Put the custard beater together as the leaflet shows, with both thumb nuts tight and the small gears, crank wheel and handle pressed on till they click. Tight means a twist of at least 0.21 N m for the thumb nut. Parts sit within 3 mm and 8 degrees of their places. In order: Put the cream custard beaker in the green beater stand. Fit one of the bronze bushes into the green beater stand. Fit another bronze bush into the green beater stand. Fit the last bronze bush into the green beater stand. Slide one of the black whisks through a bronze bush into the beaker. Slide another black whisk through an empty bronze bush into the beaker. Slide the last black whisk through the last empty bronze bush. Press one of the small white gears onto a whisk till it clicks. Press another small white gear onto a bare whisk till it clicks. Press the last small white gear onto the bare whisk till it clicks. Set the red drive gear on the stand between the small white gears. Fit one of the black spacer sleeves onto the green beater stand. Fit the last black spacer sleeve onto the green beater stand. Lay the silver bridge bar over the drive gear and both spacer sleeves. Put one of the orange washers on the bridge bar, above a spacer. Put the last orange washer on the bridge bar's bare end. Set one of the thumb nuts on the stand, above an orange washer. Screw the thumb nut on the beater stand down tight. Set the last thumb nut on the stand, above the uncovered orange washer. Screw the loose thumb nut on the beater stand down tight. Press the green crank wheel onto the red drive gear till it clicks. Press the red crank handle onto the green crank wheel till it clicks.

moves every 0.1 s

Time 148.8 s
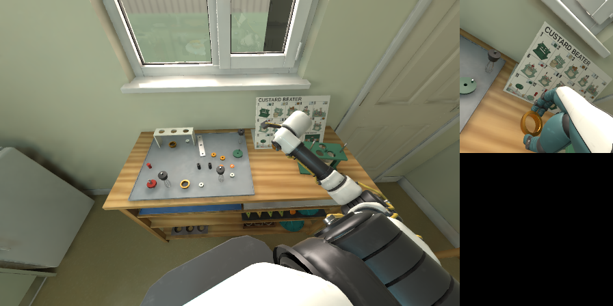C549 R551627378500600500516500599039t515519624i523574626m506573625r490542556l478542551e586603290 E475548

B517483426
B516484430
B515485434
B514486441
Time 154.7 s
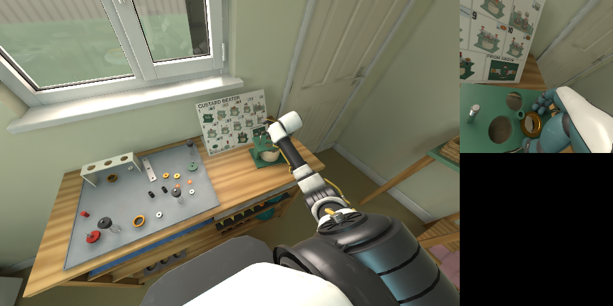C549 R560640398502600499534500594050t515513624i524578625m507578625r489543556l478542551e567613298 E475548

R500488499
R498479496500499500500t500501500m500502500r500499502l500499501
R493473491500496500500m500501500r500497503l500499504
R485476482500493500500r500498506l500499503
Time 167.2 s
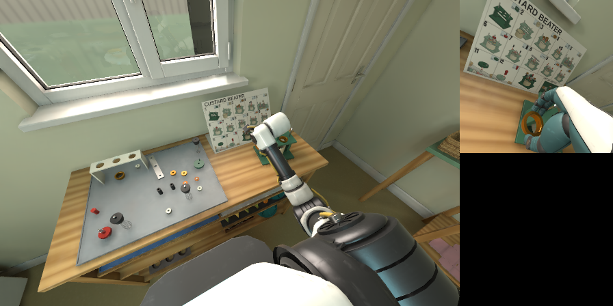C549 R531631383500600500496500600040t514519624i523574625m506574625r489543556l478542551e559620293 E475548

hold
hold
hold
hold
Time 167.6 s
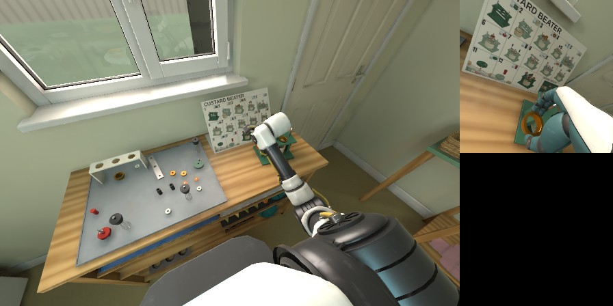C549 R531631383500600500496500600040t514519624i523574625m506574625r489543556l478542551e559620292 E475548

R510497497
R524497497500499500500
R536497502500498500500
R541497510500498500500
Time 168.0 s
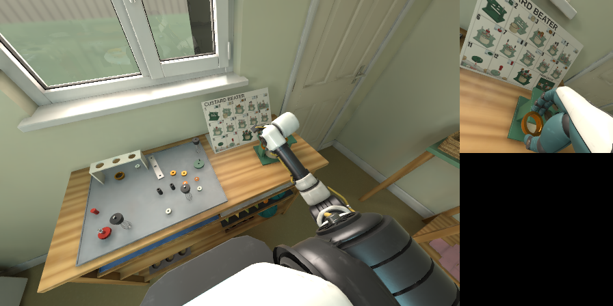C549 R540631383500600500495500600040t514519624i523573625m506574625r489543556l478542551e574614291 E475548

R538496522500498500500
R529496532500498500500
R516498534
R507503530501498500500
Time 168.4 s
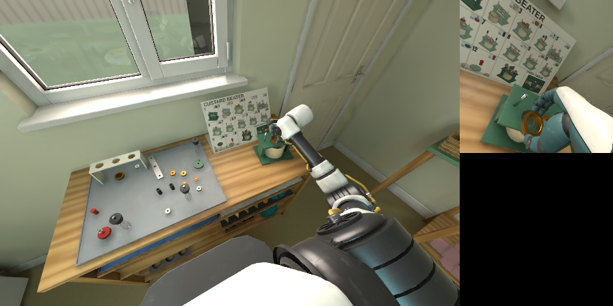C549 R552630394500600500492500600040t514519624i523573625m506574625r489543556l478542551e578606297 E475548

R501509517
R500512506
R500508499
hold
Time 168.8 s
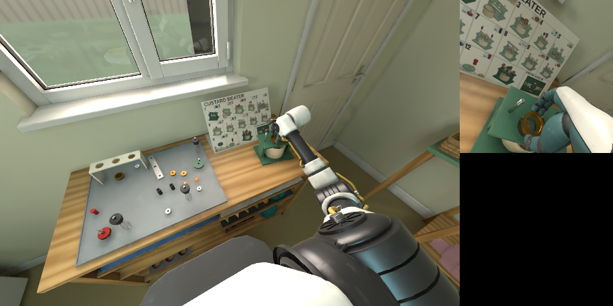C549 R554635399500600500491500600040t514519624i523573625m506574625r489543556l478542551e574607299 E475548

hold
hold
hold
R499499499
R498501500499500500500t502515497
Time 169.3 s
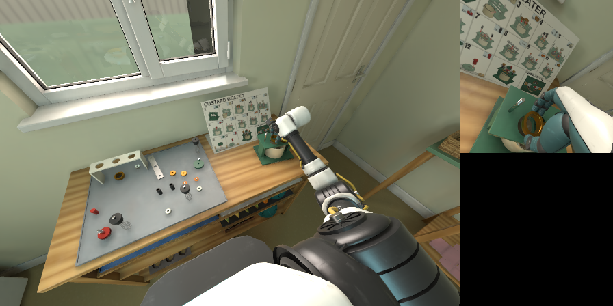C549 R553635399500600501491499600040t514519624i523573625m506574625r489543556l478542551e574608299 E475548

R498502500
R499502500
R499502499
R499503499
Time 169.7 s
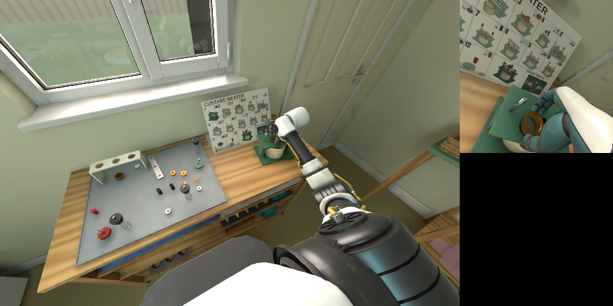C549 R553637399500600500491500600040t515519624i523574625m506574625r489543556l478542551e573608299 E475548

R499503499
R500503499
R500503498
R499503498
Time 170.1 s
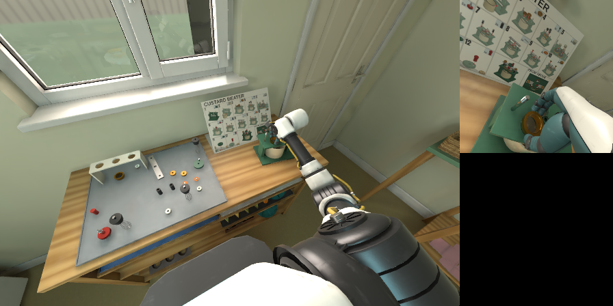C549 R553639399500600500491500600040t515519624i523574625m506574625r489543556l478542551e572609298 E475548

R499503499
R499502499
hold
hold
Rt500507499i500496499m500496499
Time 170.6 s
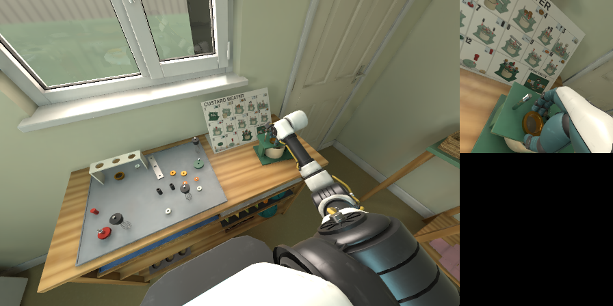C549 R553640399500600500491500600040t515519624i523574625m506574625r489543556l478542551e572610298 E475548

Rt500499500i500499500m500499500
Rt500498500i500502500m500502500
Rt500496500i500504500m500504500
Rt500497500i500505500m500505500
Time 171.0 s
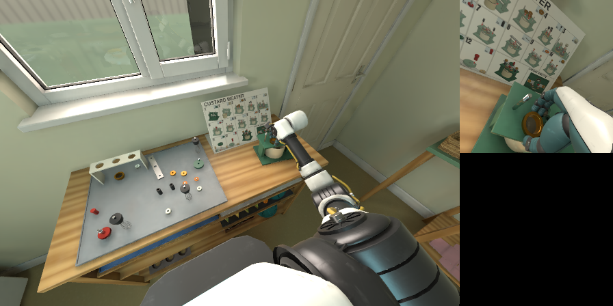C549 R553640399500600500491500600044t515516624i523575625m506576625r489543556l478542551e572610298 E475548

hold
Ri500504500m500503500
Rm500503500
R499495499
R499487499
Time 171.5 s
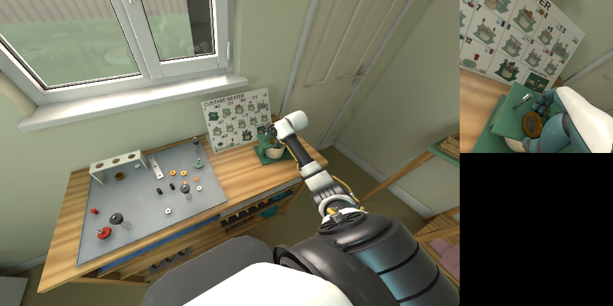C549 R553640399500600500491500600051t515514624i524580625m506580625r489543556l478542551e572609298 E475548

R497479495501500500500m500499500r500499502l500499501
R495475487502500500500r500498506l501497503
R492480476503499500500i500499500l500499504
R489488466504499500500r500499503l501499503
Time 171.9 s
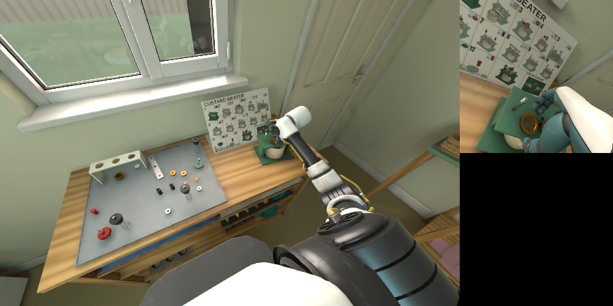C549 R552632394500600502491498600051t515514624i524580625m506580625r490541560l478540553e579607295 E475548

R488496463504499501500r500500505l501499505
R489498467503499501500
R491498478l500500504
R495499490l500500502
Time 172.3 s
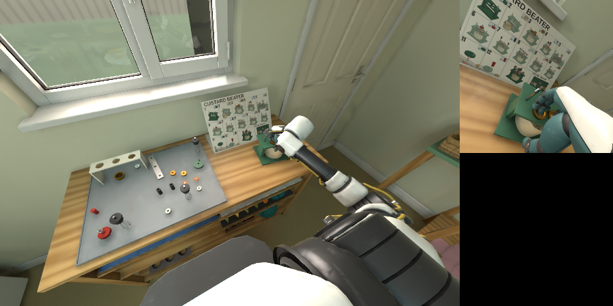C549 R547631382499600507490493599051t515513624i524579625m506580625r490541565l479539558e591601286 E475548

Rr500500501
hold
hold
hold
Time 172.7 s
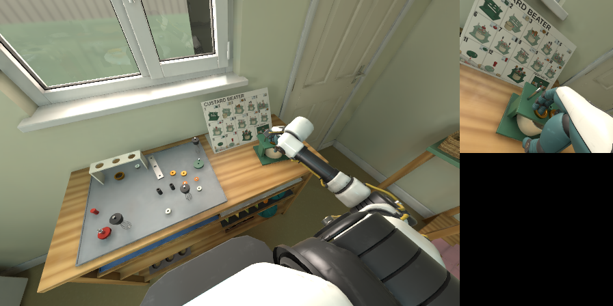C549 R547631381499600507490493599051t515513624i524579625m506580625r490540566l478539560e592601286 E475548

B501507503
B502518508
B503531513
B504543518
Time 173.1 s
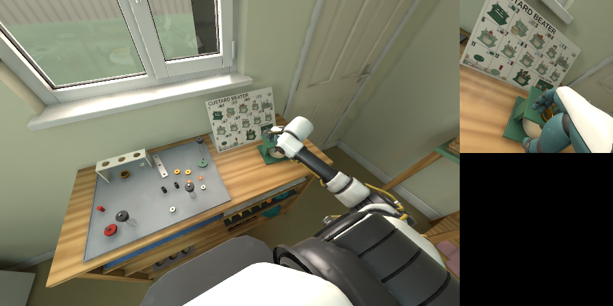C549 R546632381499600506490493599051t515513624i524579625m506580625r490540566l478539560e588601285 E475548

B506552522
B506558525
B506562526
R501500501 B506563526
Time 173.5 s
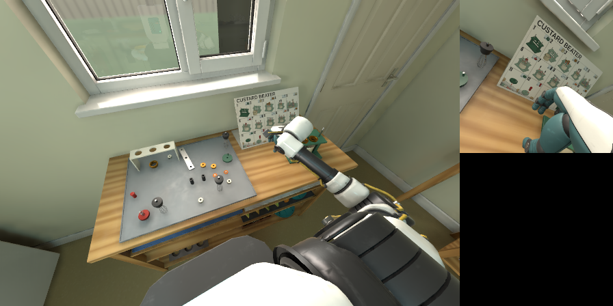C549 R547631381499600507490493599051t515513624i524579625m506580625r490540566l478539560e591601286 E475548

B506561526
B505557525
B505549521
B504540517
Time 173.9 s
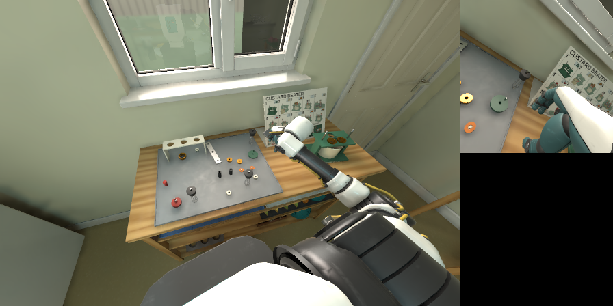C549 R548631382500600507490493599051t515513624i524579625m506580625r490540566l478539560e593601286 E475548

B503528512
B502516507
B501507503
B503511505
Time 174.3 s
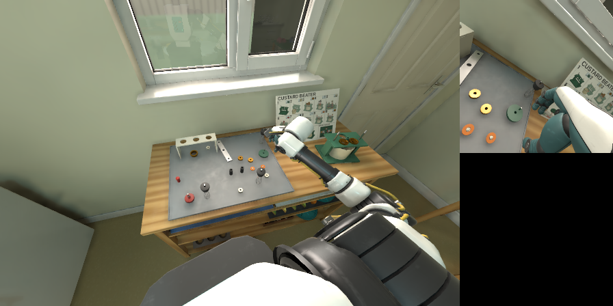C549 R548631382500600507490493599051t515513624i524579625m506580625r490540566l478539560e593601286 E475548

B507523511
B510536516
B512547521
B514555524
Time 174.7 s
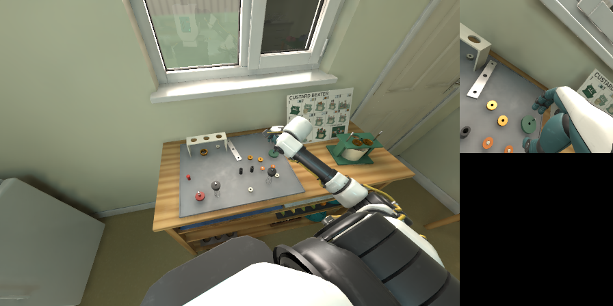C549 R545631381499600507490493599051t515513624i524579625m506580625r490540566l478539560e587602285 E475548

B516559526
B517562528
B516561528
B515558527
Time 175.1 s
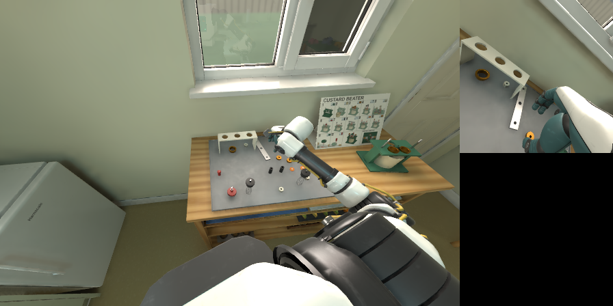C549 R547631382499600507490493599051t515513624i524579625m506580625r490540566l478539560e591601286 E475548

B513551523
B511542519
B509532515
B506520509
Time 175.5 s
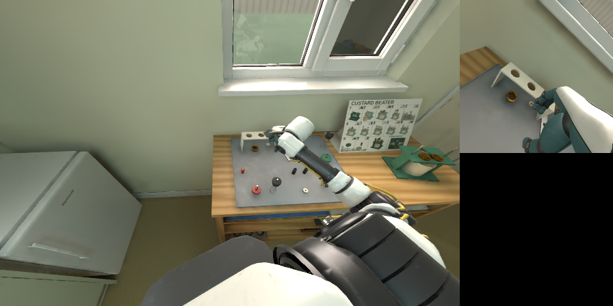C549 R549631382500600507490493599051t515513624i524579625m506580625r490540566l478539560e594600286 E475548

hold
hold
B500500500
Rt506503501i501505500m500501501
